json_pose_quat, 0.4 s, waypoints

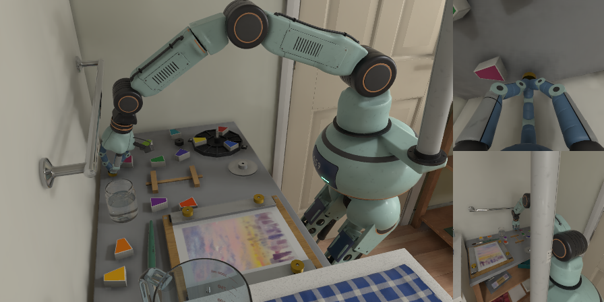R 697 -115 850, 29 -18 -94, 79 60 13, 0, tips 0 -4 145, 3 5 145, -6 4 146. Base. Camera 598 806 1425, -23 -83 -51, -96 26 0
{"arm": {"position": [0.697, -0.115, 0.850], "rotation": [0.173, 0.445, 0.879, -0.012], "gripper": 0.000, "thumb": [0.000, -0.004, 0.145], "index": [0.003, 0.005, 0.145], "middle": [-0.006, 0.004, 0.146]}, "base": [0.000, 0.000, 0.000]}

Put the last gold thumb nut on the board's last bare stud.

{"arm": {"position": [0.668, -0.112, 0.847], "rotation": [0.172, 0.445, 0.879, -0.013], "gripper": 0.049, "thumb": [0.000, 0.025, 0.123], "index": [-0.032, -0.018, 0.108], "middle": [0.031, -0.018, 0.108]}}
